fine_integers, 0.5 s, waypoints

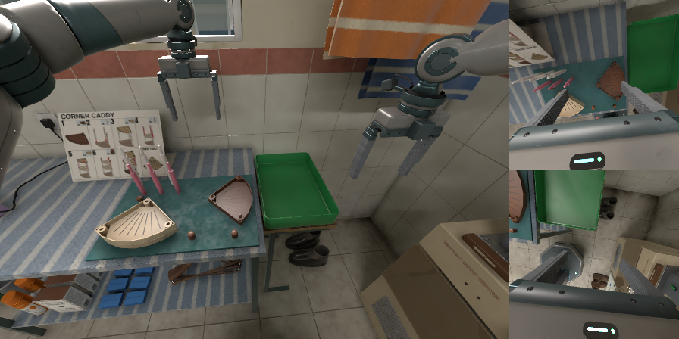R 476 -371 266, 0 0 -100, 0 -100 0, 128. L 727 129 332, 0 0 -100, 0 -100 0, 128. Base. Camera 140 -10 583, 76 -7 -64, -9 -100 0
47588,-37074,26624,-31391,-5,34,12800,72690,12855,33196,-31392,14,26,12800,0,0,0

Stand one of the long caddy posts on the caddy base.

47618,-37017,26553,-31405,-5,18,12800,74491,21730,28196,-31409,1,15,8052,-3,16,-2
